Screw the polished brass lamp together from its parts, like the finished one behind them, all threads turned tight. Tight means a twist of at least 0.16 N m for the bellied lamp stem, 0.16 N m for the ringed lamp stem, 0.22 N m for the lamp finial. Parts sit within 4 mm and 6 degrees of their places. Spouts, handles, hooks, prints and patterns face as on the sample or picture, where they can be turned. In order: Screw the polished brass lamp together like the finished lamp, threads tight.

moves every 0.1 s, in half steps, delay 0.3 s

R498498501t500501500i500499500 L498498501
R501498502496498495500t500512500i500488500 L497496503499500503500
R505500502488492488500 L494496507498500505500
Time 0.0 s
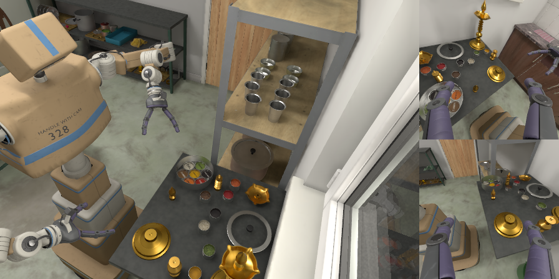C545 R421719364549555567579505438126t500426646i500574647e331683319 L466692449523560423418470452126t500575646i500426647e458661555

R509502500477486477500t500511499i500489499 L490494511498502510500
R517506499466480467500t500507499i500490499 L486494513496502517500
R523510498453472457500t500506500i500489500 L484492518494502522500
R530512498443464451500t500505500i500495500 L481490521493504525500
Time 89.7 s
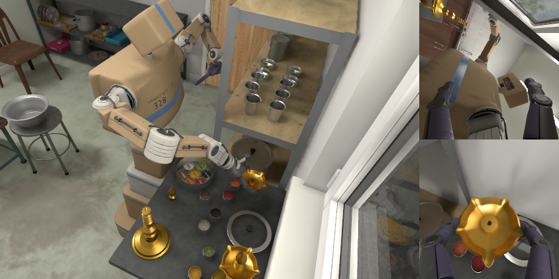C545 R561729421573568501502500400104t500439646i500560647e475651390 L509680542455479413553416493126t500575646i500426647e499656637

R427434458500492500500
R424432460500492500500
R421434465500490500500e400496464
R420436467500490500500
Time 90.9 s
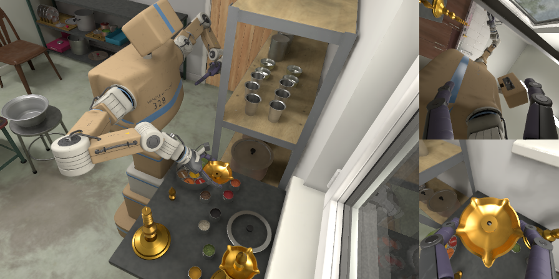C545 R520694400572568513517500401104t500439646i500559647e419642368 L509680542455479413553415493126t500575646i500426647e499656637

hold
hold
hold
R499496503
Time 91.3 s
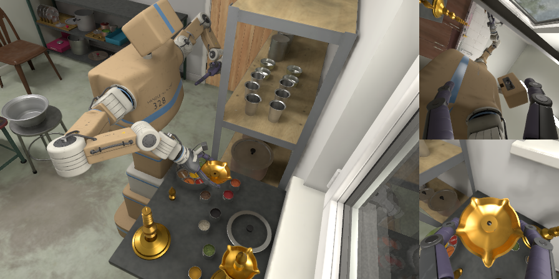C545 R519694400572568513517500401104t500439646i500559647e418642368 L509680542455479413553415493126t500575646i500426647e499656637

hold
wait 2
B499498500
B494493501
B487486502
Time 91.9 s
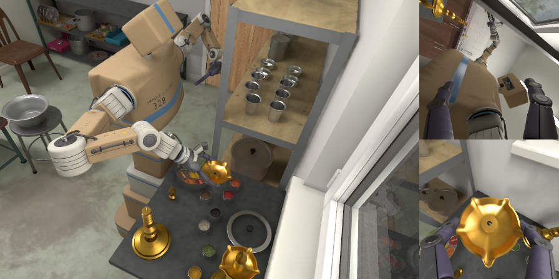C545 R519694400572568513517500401104t500439646i500559647e419642369 L509680542455479413553415493126t500575646i500426647e499656637

B480479502
B474472503
B469466503
B464461504
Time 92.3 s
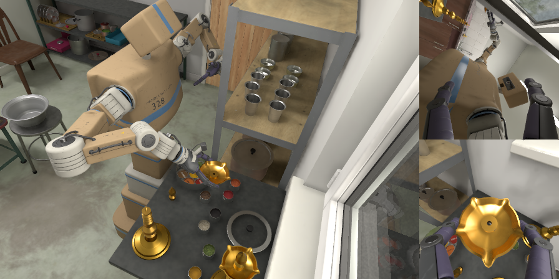C545 R517694399572568513517500402104t500439646i500559647e415642367 L506680541455478413553416494126t500575646i500426647e495656636

B462459504
B461457505
B460456504
B460457504
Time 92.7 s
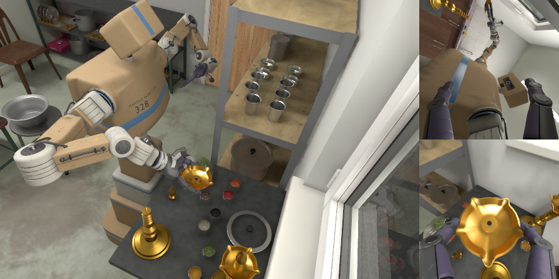C545 R500694392572568513518500402104t500439646i500559647e399642359 L488680534456479413553415494126t500575646i500426647e477656629

B463460504
B466463504
B471468503
B477475503
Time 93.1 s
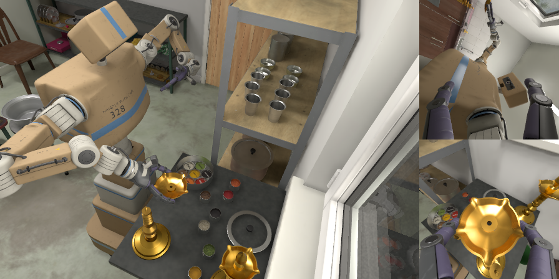C545 R476694381572568515520500402104t500439646i500559647e374642346 L462679522457479412553415495126t500575646i500426647e447656617

B482481502
B489489501
hold
hold
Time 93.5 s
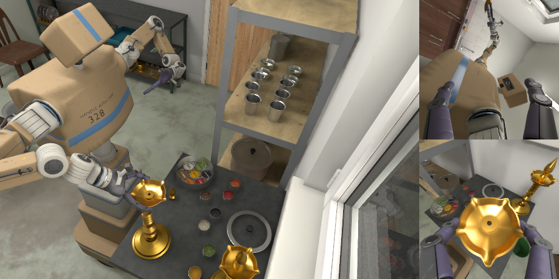C545 R461694374572568515521500402104t500439646i500559647e362642339 L446679515458479412553415495126t500575646i500426647e433656610

hold
hold
hold
hold
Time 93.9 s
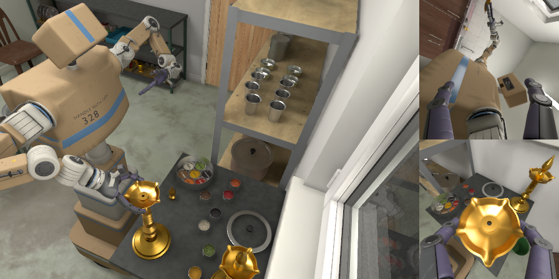C545 R460694373571568515521500402104t500439646i500559647e360642338 L444680515458479412553416495126t500575646i500426647e431656610

hold
hold
R498510501
R496522501
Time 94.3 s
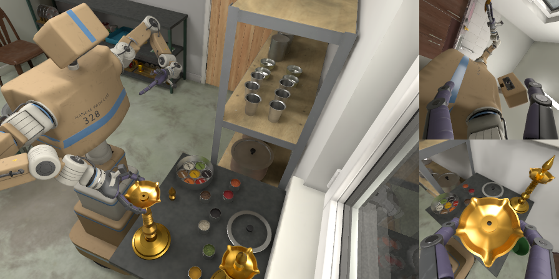C545 R459694373572568515521500402104t500439646i500559647e360642338 L444679515458479412553415495126t500575646i500426647e431656610

R496530501
R496530501
R496524501
R496512501
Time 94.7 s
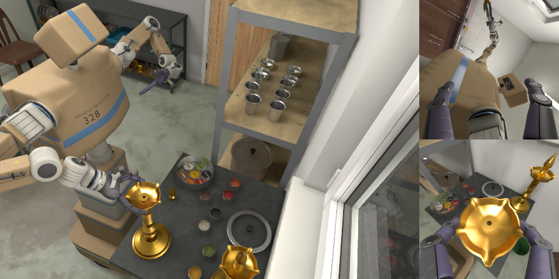C545 R459697373571568515521500402104t500439646i500559647e361644338 L444680515458479412553415495126t500575646i500426647e431656610

R496504501
hold
hold
hold
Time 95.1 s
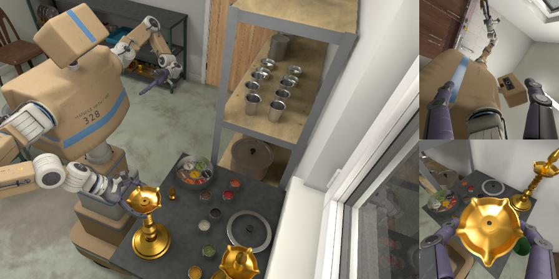C545 R459702373572568515521500402104t500439646i500559647e361646337 L444680515458479412553415495126t500575646i500426647e431656610

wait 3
R498498501
R498502501500498500500
R497506499
R496508499501498502500
R496508499501498502500
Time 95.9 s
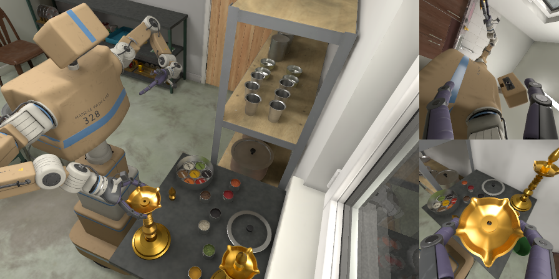C545 R459702374572568515521500402104t500439646i500559647e361646337 L444680515458479412553415495126t500575646i500426647e431656610

R498508501500496500500
R498508501500496500500
R497508499501498502500
R496508499
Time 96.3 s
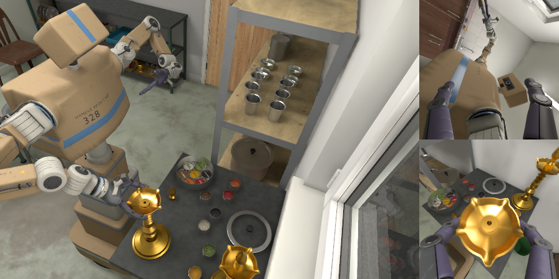C545 R459705373571569517522501403104t500439646i500559647e361647337 L444680515458479412553415495126t500575646i500426647e431656610

R496506501
R498506501
R498508501
R498508501
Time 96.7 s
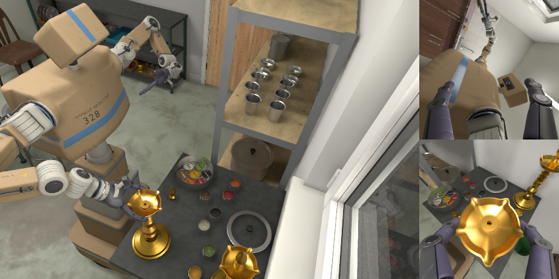C545 R459707373570570518524501403104t500439646i500559647e362648337 L444680515458479412553415495126t500575646i500426647e431656610

R496506501
R496508501
R498508501
R497508499
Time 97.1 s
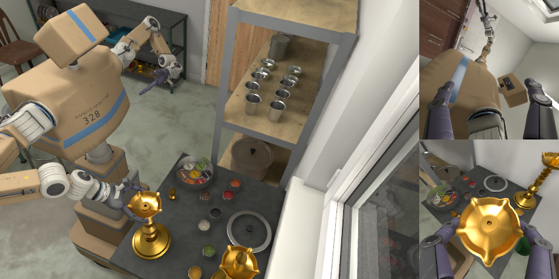C545 R459710373570570518524501403104t500439646i500559647e362649337 L444680515458479412553415495126t500575646i500426647e431656610

R497506499
R496508501
R496508501
R498506501
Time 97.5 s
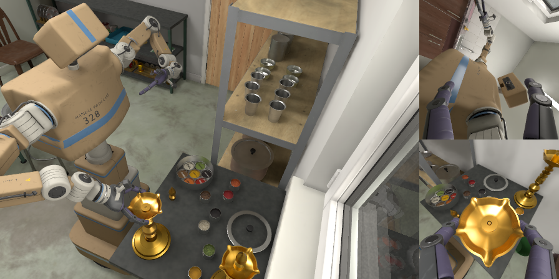C545 R459712373570570518524501403104t500439646i500559647e362649336 L444680515458479412553415495126t500575646i500426647e431656610

R497504499
hold
R496502499
hold
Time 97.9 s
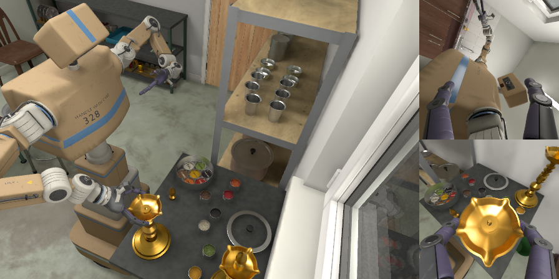C545 R459714373570569518524501403104t500439646i500559647e363651336 L444680515458479412553415495126t500575646i500426647e431656610

R497496499
hold
R498496501
hold
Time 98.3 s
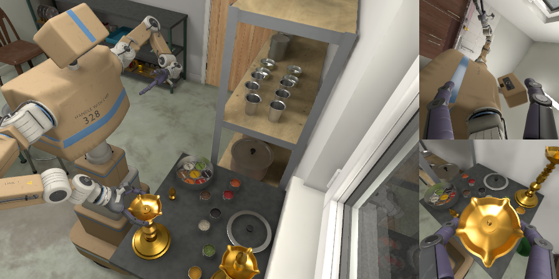C545 R459714373570570518524501403104t500439646i500559647e362651336 L444680515458479412553415495126t500575646i500426647e431656610

hold
hold
R498498501t500521502i500469501
Rt500508501i500488502
Rt500499500i500501500
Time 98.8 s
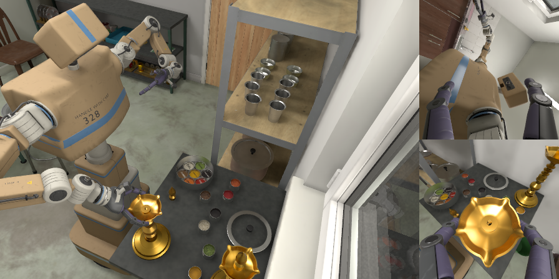C545 R459714373570570518524501403104t500439646i500559647e363651336 L444680515458479412553415495126t500575646i500426647e431656610

Rt500497500i500503500
R498498501500498500500t500496500i500504500
Rt500495501i500510500
Rt500492500i500510500
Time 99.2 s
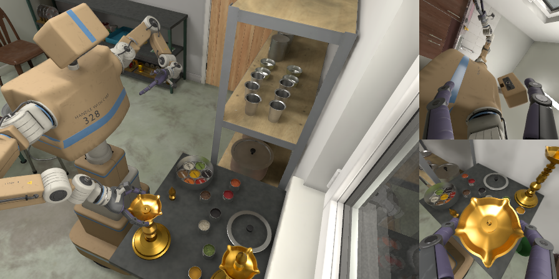C545 R459714373570569518524501403108t500437646i500561647e363651336 L444680515458479412553415495126t500575646i500426647e431656610

Rt500495500i500506500
hold
Ri500499500
Ri500499500
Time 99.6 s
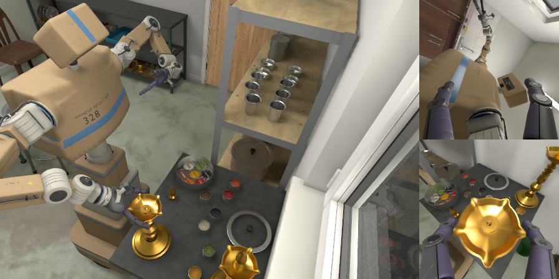C545 R459715373569570519525501403126t500428646i500572647e363651336 L444680515458479412553415495126t500575646i500426647e431656610

hold
R496494499
R496486501
R499476503
R506462511
R511452522
